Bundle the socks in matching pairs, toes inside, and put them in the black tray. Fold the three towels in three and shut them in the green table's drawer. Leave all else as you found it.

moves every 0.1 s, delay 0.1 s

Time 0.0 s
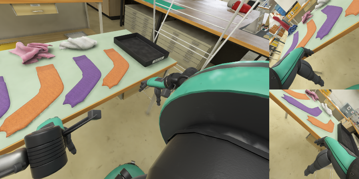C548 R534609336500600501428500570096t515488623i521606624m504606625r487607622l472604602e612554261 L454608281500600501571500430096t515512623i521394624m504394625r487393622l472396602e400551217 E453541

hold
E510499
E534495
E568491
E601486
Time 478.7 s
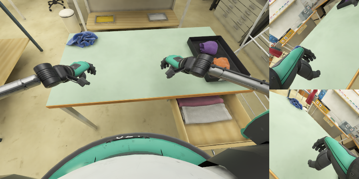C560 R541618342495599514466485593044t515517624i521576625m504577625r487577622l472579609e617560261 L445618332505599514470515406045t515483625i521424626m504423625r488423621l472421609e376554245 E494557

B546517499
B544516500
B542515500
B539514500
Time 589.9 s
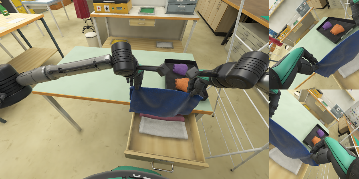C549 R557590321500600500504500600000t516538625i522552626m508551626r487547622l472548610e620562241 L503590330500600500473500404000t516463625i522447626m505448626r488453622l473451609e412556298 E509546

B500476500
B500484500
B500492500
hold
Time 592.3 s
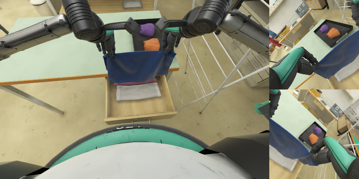C563 R532585336500600500479500598000t516538625i522552626m508551626r487547622l472548610e612557274 L477585331500600500498500400000t516463625i522447626m505448626r488453622l473451609e396551278 E494560

hold
hold
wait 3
R500501499 L500501499
R500506497 L500506497
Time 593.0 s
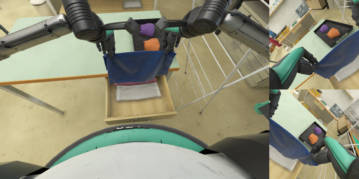C563 R532585336500600500479500598000t516538625i522552626m508551626r487547622l472548610e612557274 L477585331500600500498500400000t516463625i522447626m505448626r488453622l473451609e396551277 E494560

R500513494 L499513495
R500519491 L499520493
R500524489 L499525491
R501528488500499500500 L499529489500499500500
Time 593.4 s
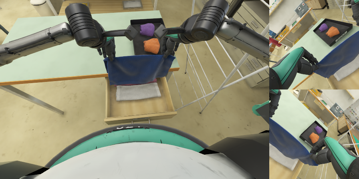C563 R532591333500600500479500598000t516538625i522552626m508551626r487547622l472548610e613558270 L477591329500600500498500400000t516463625i522447626m505448626r488453622l473451609e395554275 E494560

R501531488 L498532489
R501533489 L499534490
R500534490 L500534491e499510492
R501534491 L501534492e500510494
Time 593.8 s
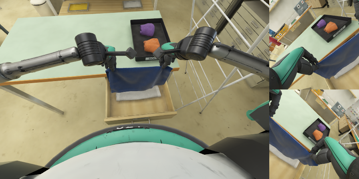C563 R532604328500600500478500598000t516538625i522552626m508551626r487547622l472548610e615560265 L476604325500600500498500400000t516463625i522447626m505448626r488453622l473451609e394559271 E494560

R501533492 L501533492e501511493
R501532493 L501531493e501512493
R500528494 L500528494e501510494
R500524495 L500524495
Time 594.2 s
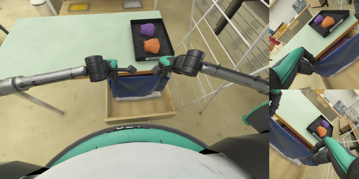C563 R533618325500600500478500598000t516538625i522552626m508551626r487547622l472548610e614564262 L477618322500600500498500400000t516463625i522447626m505448626r488453622l473451609e395564269 E494560

R500519497 L501518496
R500513498 L500514497
R501511498 L500512498
R501511497 L500512497
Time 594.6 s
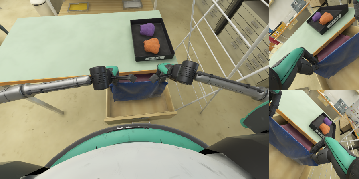C563 R532625324500600500478500598000t516538625i522552626m508551626r487547622l472548610e614565261 L477625320500600500499500400000t516463625i522447626m505448626r488453622l473451609e395566267 E494560

R501513495 L501513494
R501513491 L501513489
R501511487 L501511485
R502507483 L501507482
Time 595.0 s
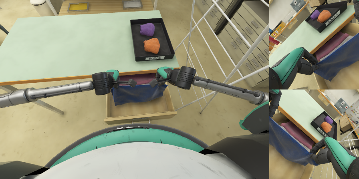C563 R533631321500600500478500598000t516538625i522552626m508551626r487547622l472548610e614566258 L477631317500600500498500400000t516463625i522447626m505448626r488453622l473451609e396569265 E494560

R502504481 L502504481
R502504481 L503504480e499502496
R502505482 L502505480499500500500
R502508483499500500500 L502506481
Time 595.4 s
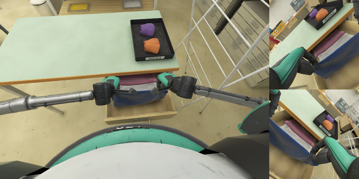C563 R534633314500600500478500598000t516538625i522552626m508551626r487547622l472548610e616565255 L478633309500600500499500400000t516463625i522447626m505448626r488453622l473451609e395570263 E494560

R502510483498500500500 L502510482498500500500
R502511484498500499500 L502511483498500500500
R501512485498500499500 L502512484498500500500
R501513486 L502513484498500500500
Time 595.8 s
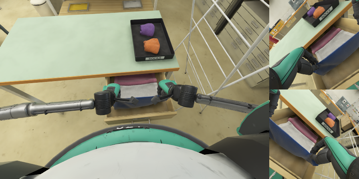C563 R534637307501600498478502598000t516538625i522552626m508551626r487547622l472548610e617565253 L479637302500600498499498400000t516463625i522447626m505448626r488453622l473451609e395573260 E494560

R502513486498500500500 L501513485498500500500
R502513487 L502513485
R501513487 L502514485e502505497
R501513488 L502514486
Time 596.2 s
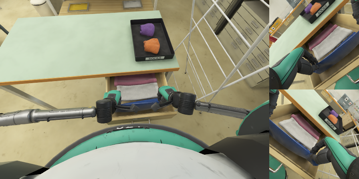C563 R535643301501600496478504597000t516538625i522552626m508551626r487547622l472548610e617566250 L480643295500600496499496400000t516463625i522447626m505448626r488453622l473451609e396575258 E494560

R501512489 L501512489
R501510492 L501510491
R500508493 L500508493
R500504496 L500504495
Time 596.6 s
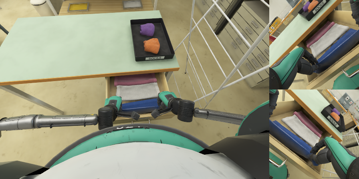C563 R536648297501600496478504597000t516538625i522552626m508551626r487547622l472548610e616567248 L480648291500600496499496400000t516463625i522447626m505448626r488453622l473451609e397577257 E494560

hold
hold
hold
hold
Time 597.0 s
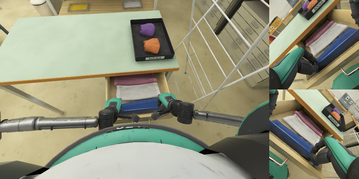C563 R535648296501600496478504597000t516538625i522552626m508551626r487547622l472548610e616567248 L480648290500600496499496400000t516463625i522447626m505448626r488453622l473451609e397577257 E494560

hold
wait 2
R500503502e499500504 L500504501
R500507505499500500500 L500508501498500500500
R499509509497500499500 L499510504497500500500
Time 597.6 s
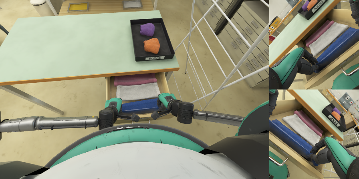C563 R536650297501600495478505597000t516538625i522552626m508551626r487547622l472548610e616568249 L480650290500600495499495400000t516463625i522447626m505448626r488453622l473451609e397577257 E494560

R498509511496500499500 L499510508496500500500
R498508515496500499500 L499509513495500500500
R498508518496500499500 L499508516495500500500
R498508519495500499500 L498507518495500500500
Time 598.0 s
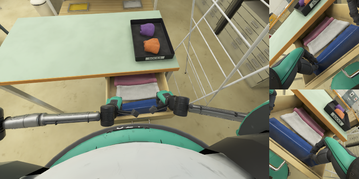C563 R535654303503599489478511597000t516538625i522552626m508551626r487547622l472548610e613571253 L480654295500599488499488401000t516463625i522448626m505448626r488453622l473451609e399577259 E494560

R498507519495500499500 L498508517495500500500
R498508518495500499500 L498509517495500500500e505497511
R498510517495500499500 L498510516495500500500
R498512516496500499500 L498512514496500500500
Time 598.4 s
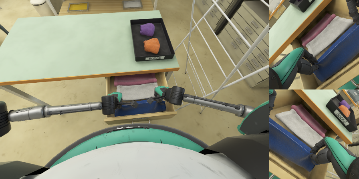C563 R534657310504598482478519596000t516538625i522552626m508551626r487547622l472548610e609575257 L479658301500598481498481402000t516463625i522448626m505448626r488453622l473451609e401576263 E494560

R499513515496500499500 L498513513496499500500
R499515512496500499500 L499514511496500500500
R499516511497500499500 L499515510497500500500
R499516509498500500500 L499515508498500500500
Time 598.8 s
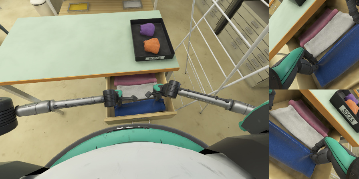C563 R534664315505597476478524595000t516538625i522552626m508551626r487547622l472548610e604578261 L478664306499597476499476403000t516463625i522448626m505449626r488453622l473451609e404578265 E494560

R499514508498500500500 L499513506498500500500
R500512505 L499511505
R500509504499500499500 L500509504499500500500
R500505502 L499505502
